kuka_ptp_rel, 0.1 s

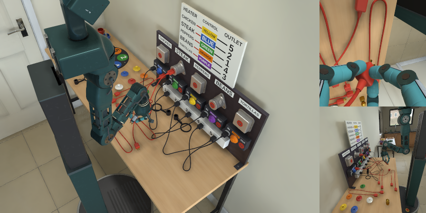R joints -20 -15 136 -7 -108 -139, 230 94 168, -38 23 -90, -84 33 44, 13, tips 0 -20 151, 2 1 149, -19 11 151. Torso joints 805. Base. Camera -110 -804 1308, 33 59 -73, 88 -48 1

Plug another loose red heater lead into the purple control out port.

PTP_REL {A1 6.51, A2 -0.27, A3 1.30, A4 3.97, A5 0.12, A6 1.60}
GRIP(0.1)
